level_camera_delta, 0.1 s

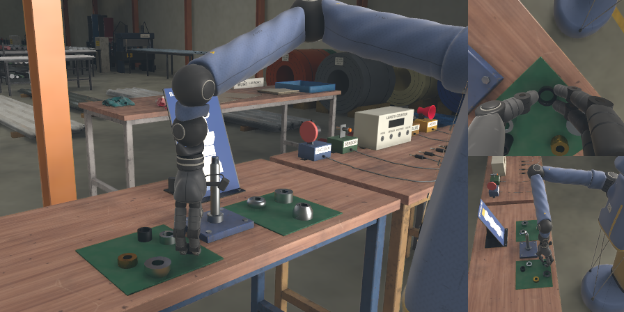R -93 465 998, 0 100 0, -11 0 -99, 25, tips 0 -25 176, 15 23 178, -15 23 178. Base. Camera 508, 0 25 97, 100 -1 0

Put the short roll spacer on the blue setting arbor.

R502464514500502500485t500511496i500492498m500492498 B500500500
